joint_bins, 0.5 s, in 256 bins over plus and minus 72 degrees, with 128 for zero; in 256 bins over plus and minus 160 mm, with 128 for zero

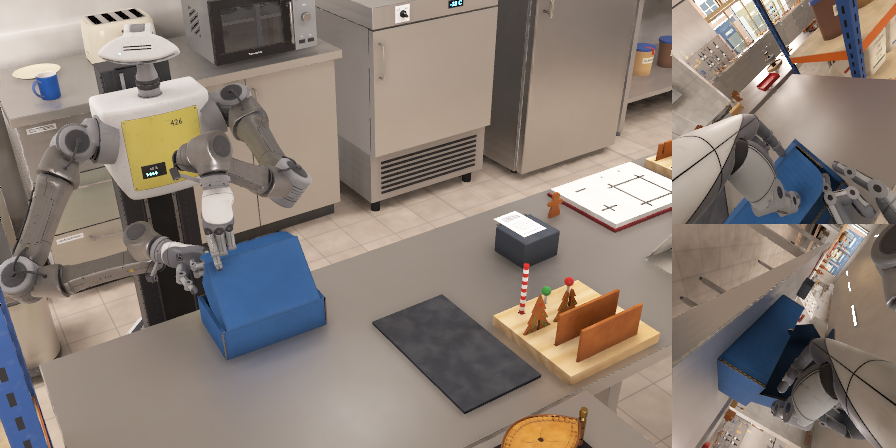R joints 33 42 -50 121 -19 -44 -17, 675 -110 944, 98 -18 -10, 18 98 1, 6, tips 16 33 134, 18 63 134, 7 48 70, -11 45 64. L joints 74 13 -37 90 39 -103 46, 700 -69 1030, -2 1 -100, -95 31 3, 36, tips 13 -15 134, 16 -87 135, 7 -47 80, -11 -44 71. Torso joints 618. Base. Camera 2047 -479 1897, -77 40 -50, 49 87 -4

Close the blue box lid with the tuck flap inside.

136 146 139 129 184 128 147 79 126 114 128 127 142 128 128 128 132 128 127 132 128 128 128 128 128 128 128 86 128 128 128 128 128 128 128 128 128 128 128 128 128 128 128 128
